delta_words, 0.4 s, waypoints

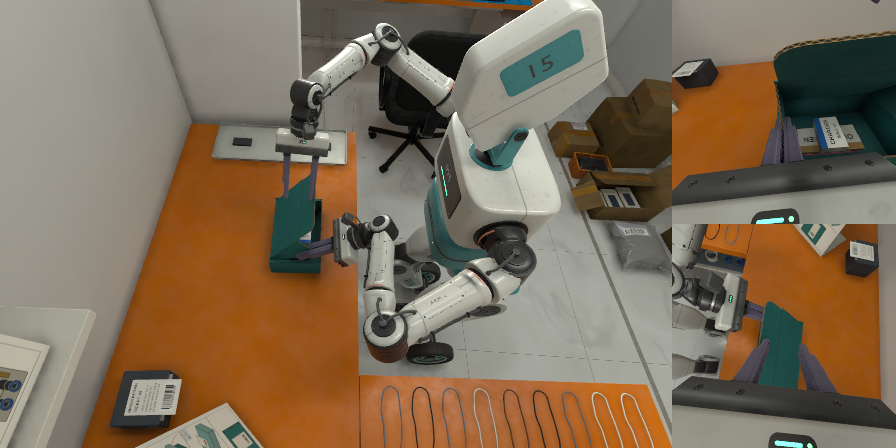R -58 792 603, -8 90 -44, -100 -8 2, 54. L -48 946 500, -84 54 -2, -4 -3 100, 2. Base. Camera 1793, 5 84 54, 100 -5 0

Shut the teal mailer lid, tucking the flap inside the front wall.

R right 27 down 27 near 11 tipaway 3 ccw 1 tipleft 6 L left 1 tipaway 0 close 2 B500500500
